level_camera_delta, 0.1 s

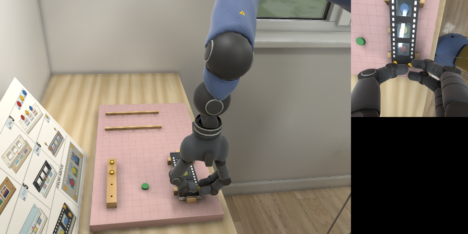R 93 583 566, 0 100 0, 99 0 15, 1, tips 0 -14 159, 15 13 161, -15 7 158. Camera 1502, 3 55 84, 100 -6 0

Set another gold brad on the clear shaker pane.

R500505499500500500499t500505497i500492496m500500500
